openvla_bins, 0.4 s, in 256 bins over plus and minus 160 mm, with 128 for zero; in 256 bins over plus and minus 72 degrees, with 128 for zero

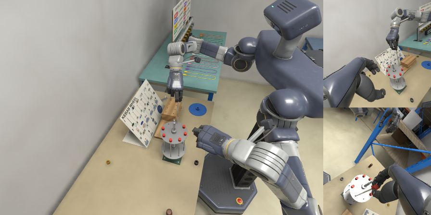R 84 -46 870, 3 73 68, -6 68 -73, 7, tips 14 34 124, 23 57 126, 6 56 126, -10 43 56, -22 42 51. L 164 115 607, 6 35 94, 77 58 -26, 50, tips 14 -14 124, 24 -79 126, 6 -80 125, -10 -40 66, -21 -39 60. Base. Camera 1753, -4 -71 -71

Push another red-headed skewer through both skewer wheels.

128 134 133 128 128 128 0 129 128 128 128 128 128 128 128 128 128 128 128 128 128 128 128 128 128 128 128 128 133 128 128 128 128 128 128 128 128 128 128 128 128 128 128 128 128 128 128
